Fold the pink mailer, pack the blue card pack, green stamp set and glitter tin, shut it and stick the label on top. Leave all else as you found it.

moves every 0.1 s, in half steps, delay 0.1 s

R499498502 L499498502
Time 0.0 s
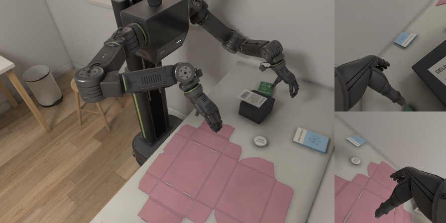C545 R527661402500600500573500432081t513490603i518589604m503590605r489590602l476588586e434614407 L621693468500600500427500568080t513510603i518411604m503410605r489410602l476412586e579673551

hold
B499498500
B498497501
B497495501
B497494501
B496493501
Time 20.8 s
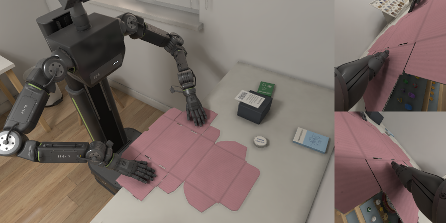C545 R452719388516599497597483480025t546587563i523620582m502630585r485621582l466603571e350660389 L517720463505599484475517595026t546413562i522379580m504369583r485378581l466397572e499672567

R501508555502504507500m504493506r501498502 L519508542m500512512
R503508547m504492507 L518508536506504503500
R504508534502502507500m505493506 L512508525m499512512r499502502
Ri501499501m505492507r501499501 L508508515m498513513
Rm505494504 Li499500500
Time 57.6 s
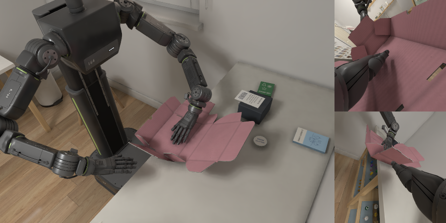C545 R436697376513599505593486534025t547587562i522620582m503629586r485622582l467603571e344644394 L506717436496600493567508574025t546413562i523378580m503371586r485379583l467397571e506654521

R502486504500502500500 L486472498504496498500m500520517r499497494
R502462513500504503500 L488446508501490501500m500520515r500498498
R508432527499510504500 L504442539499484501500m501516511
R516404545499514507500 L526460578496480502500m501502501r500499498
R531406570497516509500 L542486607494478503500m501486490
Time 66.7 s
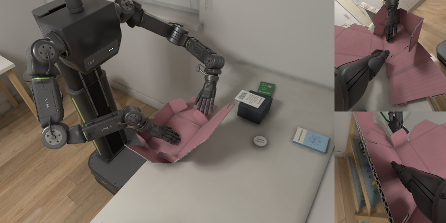C545 R477715427499600499600501495025t547587562i522621581m501629585r485622582l467603571e384669403 L535703471502600503539496592025t546413562i523378580m504371586r486382587l467397571e506653551

Rm515479517 L551500586
L533500555
L514502526
Rm512478518
hold
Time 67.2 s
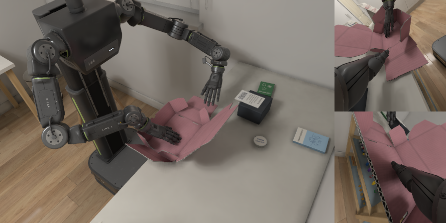C545 R477716427498600500600501495026t547587562i522621581m505631584r485622582l467603571e384669403 L542703482502600503539497592025t546413562i523379581m504371585r486381585l467397571e506650557

hold
Rm511477518 L472510534497488500500
Rm510477518 L440520564493478502500
Rm510476519r499499501 L417526589490470502500
Rm509475519 L411526592487470502500
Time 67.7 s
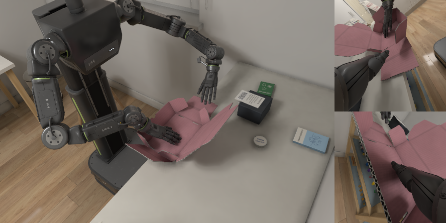C545 R478716427499600500600501495026t547587562i522621581m505630584r485622582l467603571e384669403 L534705491501600500529499596025t546413562i523379581m504371585r486381585l467397571e500648571

L408526587489468503500
L407526583489468503500
Rm509475519 L402524579489470503500
L405528573489470503500
L417548557489470503500
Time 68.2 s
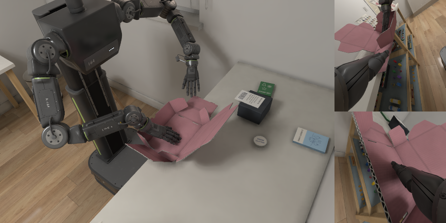C545 R478715427499600500600501495025t547587562i522621581m505630584r485622582l467603571e384669403 L513711509501600491505509600025t546413562i523379581m504371585r486381585l467397571e492629593

Rm509474519 L442570536490470502500
L483578503493478502500e477558498
Rm508474520 L523566475496488502500
L552536456
Rr501500500 L560504450
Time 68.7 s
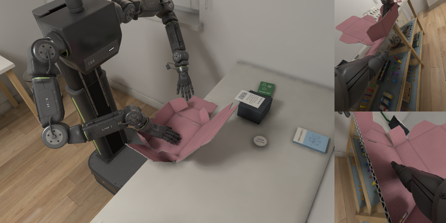C545 R478715427498600499600502495025t547587562i522621581m504630584r485621582l467603571e384668403 L510724509502599486490514599025t546413562i523379581m504371585r486381585l467397571e488638592

L544464459500502500500r500501500
Rm508473520 L522436471500504500500r499498497
L505422472500510500500
L501426460500516500500
L506438443500522500500
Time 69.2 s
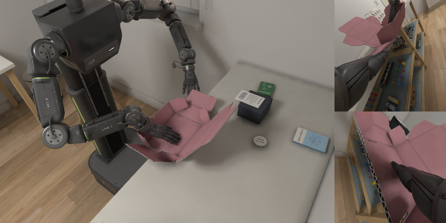C545 R478715427499600499600501495025t547587562i522621581m504630585r485622582l467603571e384668403 L515712501501599487495513599024t546413562i523380582m504371586r485381586l467397571e492636590

L512450429500526500500r500497496
L517464420500528500500
L522476414500532500500i500498498
L525486411499536501500
L521492410499538501500
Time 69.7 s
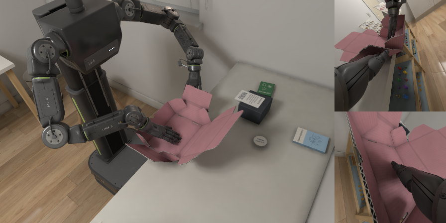C545 R478715427499600499600501495025t547587562i522621581m504629585r486622582l467603571e384668403 L520705484498599487518513598024t546413562i522381584m504371586r485381585l467397571e496648577

L500496415497528500500
Rm509474520 L476502420499516499500i501498497
L459514429i501498497m500499499
L457520444i500500499r500501500
L487502491m500497497r500498497
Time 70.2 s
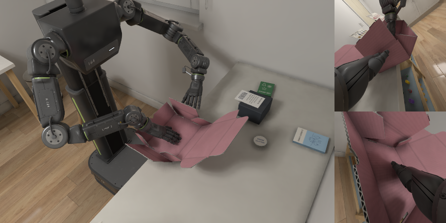C545 R478715427499600499600501495025t547587562i522621581m503630585r486622582l467603571e384668403 L516706468496599486531514594023t546413562i523379580m503374589r485381586l467397571e499657562

Rm509474520 L520482540i500501501r500497496
L544470582501488499500m501496496
L549474600500478500500m502497496
L548482604500466500500
L545488602501462501500m501500500
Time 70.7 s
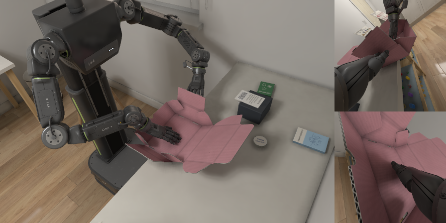C545 R478716427499600500600501495025t547587562i522621581m504630584r486622582l467603571e384668403 L523701483498599486520514597025t546413562i523380581m504370584r486381585l467397571e498648575

L542480599501470501500m500501502
L539472593
Rm508473520 L528474564500494500500m499501501
L514486532r500501500
Lr500498497
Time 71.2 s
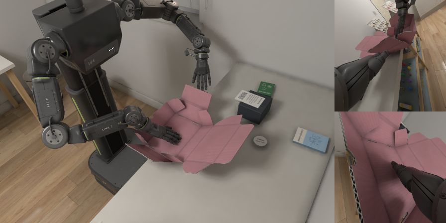C545 R478715427499600499600501495025t547587562i522621581m504630585r486622582l467603571e384668403 L530696500499599486506514599025t546413562i523380581m504371586r486381586l467397571e495635587

hold
hold
Lt503501501i500501502m500501501
Lt516516510i499508509m501506506r500504503l500501502
Rm508474520 Lt518540525i498518516m501518513r501539516l501516513
Lt500564537i498525518m502527516r504575499l509552512
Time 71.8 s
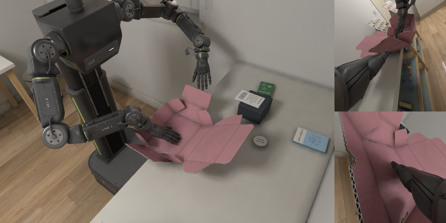C545 R478715427499600499600501495025t547587562i522621581m504629585r486622582l467603571e384668403 L530696500499599486506514599028t556420567i522384587m504375589r486385589l467397572e495635587

Lt464576533i498523514m501532513r506576467l514567488
Lt454561519r505544453l512551466
Ll509520467
Lt483518498r500501489
Lt491508498i500501501l501500495
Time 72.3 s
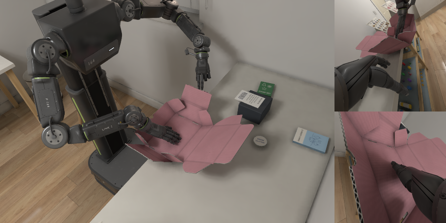C545 R478715427499600499600501495025t547587562i522621581m504630585r486622582l467603571e384668403 L530696500499599486506514599080t520505605i520410604m505410605r492466557l481468553e495635587

Lt494504498
R500522497m508473520 Lt496501499
R514522488 Lt498498501i500502501m500501501
R525522479m507473520 L505488488501504499500t499495501i500506501m500506500
R533524473m505474519 L516470468506510497500t500494501i500506501
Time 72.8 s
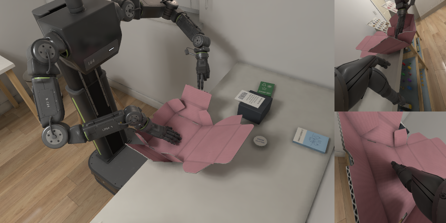C545 R479715426499600499600501496024t547587562i522621581m507627587r486622582l467603571e386668403 L530696500500599486506514599080t513509603i520412605m505410605r492467556l482468550e495635587

R537526469m504475518 L525454452507514496500t500492501i500506501m500510500
R537528466i500501499m500477516 L529446442508516497500t500493500i500505500m500505500
R533530468i499501499m496480515 L529444440507518496500i500510500m500509500
R527530471m493480515 L527442438508518494500t500495500i500509500m500505500
R516528477i497500500m490482515 L527442438508518494500t500494500i500503500m500505500
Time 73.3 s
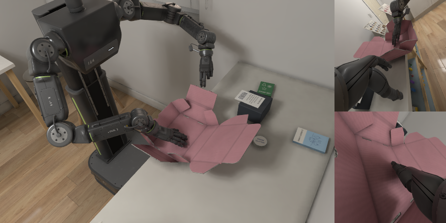C545 R487715421500600500600500498023t547587562i526622580m518624589r486622582l467603571e392667402 L534685490501600491518509598063t513499604i520424606m505423605r492467556l482468550e502641576

R507528484i497499501m488483515 L527442438510518495500t500497500m500501500
Ri497500500m487484514 L527444435508518497500t500487500i500504500m500506500r500500499l500499499e543492425
Rm486484515 L523448431507518496500t500498500i500502500m500503500l500499500e545476425
Ri497499501m486483515 L517460426508518494500t500490500i500504500m500505500l500500499e544468423
Ri497499501m485483515 L510474419508518494500t500504500i500499500m500499500l501500500e540466422
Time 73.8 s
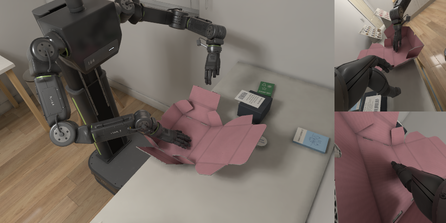C545 R489715419499600500600501499025t547587562i525621580m515628586r486622582l467603571e394666402 L540672476504600497532502595049t513490604i520429606m505428605r492467555l482467550e511639559

Rm485482516 L505486412508518494500m500499500e535466415
R495524490m484483515 L502494409508518494500r500500501e529464415
Rm484482515 L500498409508518494500e525462411
Rm484482516 L498500408508518494500e518462410
Rm484480517 L497500410507518496500e514458406
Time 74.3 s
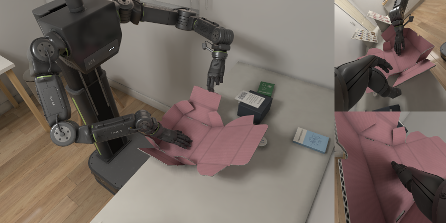C545 R489716419499600500600501499025t547587562i523620581m510630584r486622582l467603571e394666402 L541670458508600503545494589052t513493605i520428606m505428605r492467556l482467550e518631539

L497500410505518494500e508456403
Rm485479517 L497506412505518494500e499462401
Rm485478518 L497518418507518493500e489476400
Rm484477518r500500501 L496542436505514494500
L497564459
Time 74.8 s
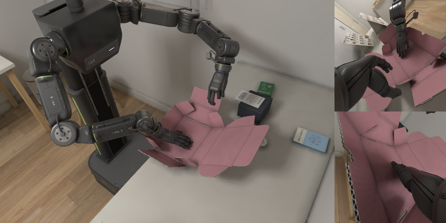C545 R490716419498600500600502499026t547587562i522621581m504631583r485622581l467603571e395666402 L540672439513599507557487581052t513493605i520428606m505428605r492467556l482467550e517624517

Rm487476519r500499501 L499562480
Rm489475519 L500540494
hold
Ri500500501m491475519
Rm491474519
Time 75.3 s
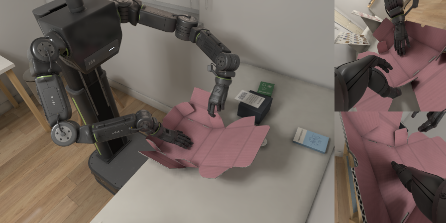C545 R490716419498600499600502499025t547587562i522621581m500630584r485622582l467603571e395666402 L540681435514599507558486580052t513493605i520428606m505428605r492467556l482467550e516628514

Rm492474520
Rr501499501
Rm493473520
L498500496
Rm494473521
Rm494472521
Rm495472521
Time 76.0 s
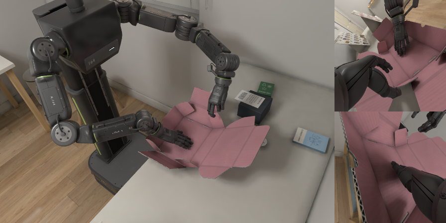C545 R490716419498600499600502500025t547587562i522621581m500630584r485622582l467603571e395666402 L540681435514599507558486580052t513493605i520428606m505428605r492467556l482467550e516628514

Ri501500500
Rm496472521
Rr501500501 L500504500500498500500
Ri500500499m497472521 L500520508500496500500
Ri500500499 L502538518500492500500t500499500i500501500m500501500
L502550521500492500500t500495500m500502500r500500499
Ri499500499m497472521 L502552518500492500500t500488499i500504499m500505499r500500498l500500499
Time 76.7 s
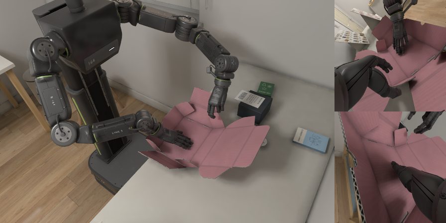C545 R490715419498600499600502499025t547587562i523620582m502630584r486622582l467603571e395666402 L540686438514599507555486582051t513492605i520428606m505429605r492467556l482467550e516630516

Ri499500498m497472521r499500500 L500548508t500498500i500503500m500503500r500499500l500500501
Ri499501497 L499546501t500492499i500504499m500505499r500499500l500501500
Ri499502496r499500499 L498544496t501482496i499510499m500511498r500499498l500500498
Ri499502495m497473521 L497542494t500498500i500505500m500504500r500500501l500500501
Ri499503494m498473521 L495526490t500497500i500503500m500502500r500501500l500500501
